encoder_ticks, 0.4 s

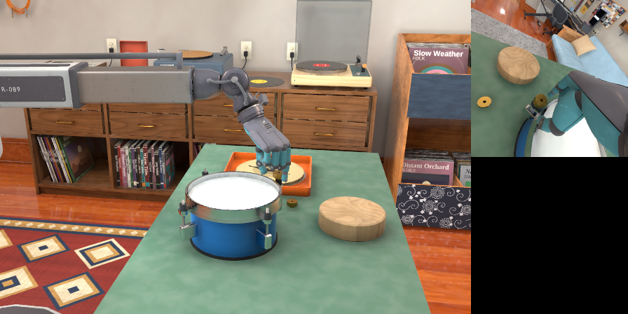R joints 17 91 244 -24 -63 46, 815 -296 140, 0 2 -100, 54 -84 -2, 25, tips 15 18 121, 15 80 123, 6 36 87, -9 32 79, -18 32 70. Torso joints 609. Base. Camera 449 -1343 592, 24 91 -35, 97 -25 0
2245,3082,244,1773,1326,2570,25,15,18,121,15,80,123,6,36,87,-9,32,79,-18,32,70,609,0,0,2048

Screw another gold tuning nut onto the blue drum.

2241,3105,249,1775,1304,2563,26,15,17,122,15,80,123,6,36,87,-9,32,78,-18,33,70,609,0,0,2048
